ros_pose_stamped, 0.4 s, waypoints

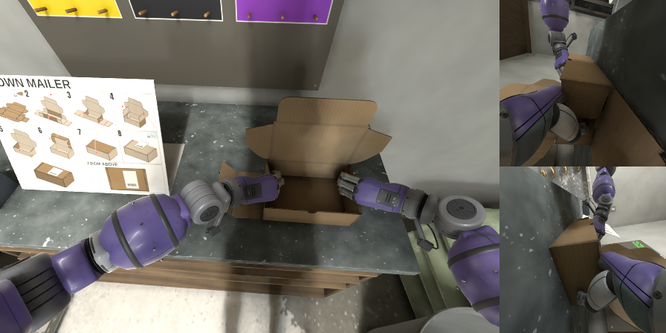R 448 -280 35, 75 11 -66, 6 97 23, 8, tips 15 42 121, 21 64 124, 4 66 125, -13 69 121. L 468 -60 26, 70 -25 -67, 14 97 -22, 0, tips 16 -45 121, 21 -56 125, 3 -57 124, -13 -57 123. Base. Head -2 54. Camera 144 0 558, 58 -2 -81, -3 -100 0
right_pose: {position: {x: 0.4482, y: -0.2795, z: 0.0350}, orientation: {x: 0.077, y: 0.907, z: 0.094, w: 0.403}}
right_gripper: {position: 0.0079}
right_thumb: {thumb_x: 0.0154, thumb_y: 0.0419, thumb_z: 0.1206}
right_index: {index_x: 0.0212, index_y: 0.0637, index_z: 0.1239}
right_middle: {middle_x: 0.0040, middle_y: 0.0658, middle_z: 0.1248}
right_ring: {ring_x: -0.0126, ring_y: 0.0688, ring_z: 0.1215}
left_pose: {position: {x: 0.4681, y: -0.0600, z: 0.0260}, orientation: {x: 0.023, y: 0.913, z: -0.128, w: 0.386}}
left_gripper: {position: 0.0000}
left_thumb: {thumb_x: 0.0163, thumb_y: -0.0451, thumb_z: 0.1214}
left_index: {index_x: 0.0215, index_y: -0.0564, index_z: 0.1246}
left_middle: {middle_x: 0.0034, middle_y: -0.0569, middle_z: 0.1239}
left_ring: {ring_x: -0.0131, ring_y: -0.0568, ring_z: 0.1227}
base: {forward: 0.0000, left: 0.0000, turn_left: 0.000}
head: {pan: -0.029, tilt: 0.947}

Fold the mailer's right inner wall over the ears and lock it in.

right_pose: {position: {x: 0.4446, y: -0.2720, z: 0.0266}, orientation: {x: 0.066, y: 0.896, z: 0.083, w: 0.430}}
right_gripper: {position: 0.0000}
right_thumb: {thumb_x: 0.0165, thumb_y: 0.0427, thumb_z: 0.1206}
right_index: {index_x: 0.0211, index_y: 0.0607, index_z: 0.1232}
right_middle: {middle_x: 0.0041, middle_y: 0.0617, middle_z: 0.1232}
right_ring: {ring_x: -0.0126, ring_y: 0.0668, ring_z: 0.1215}
left_pose: {position: {x: 0.4682, y: -0.0604, z: 0.0215}, orientation: {x: 0.024, y: 0.909, z: -0.127, w: 0.397}}
left_gripper: {position: 0.0009}
left_thumb: {thumb_x: 0.0214, thumb_y: -0.0514, thumb_z: 0.1192}
left_index: {index_x: 0.0199, index_y: -0.0453, index_z: 0.1200}
left_middle: {middle_x: 0.0042, middle_y: -0.0538, middle_z: 0.1228}
left_ring: {ring_x: -0.0132, ring_y: -0.0567, ring_z: 0.1229}
base: {forward: 0.0001, left: -0.0001, turn_left: 0.000}
head: {pan: -0.039, tilt: 0.932}
